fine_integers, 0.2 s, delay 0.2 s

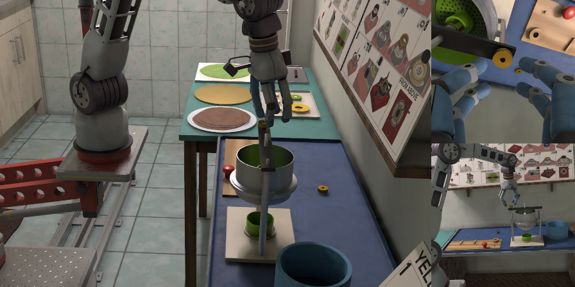R 782 -338 261, 18 5 -98, -31 95 -1, 38, tips 19 -27 147, 18 27 147, -18 25 146, -18 -25 146. Camera 694 -1388 675, -3 91 -42, 100 4 2
78208,-33835,26099,-4585,29237,280,3842,1861,-2695,14655,1842,2746,14708,-1842,2481,14629,-1842,-2539,14646

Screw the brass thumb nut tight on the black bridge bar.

77955,-33173,25166,-10785,29341,-25,4016,1861,-2761,14651,1842,2859,14702,-1842,2779,14631,-1842,-2802,14640
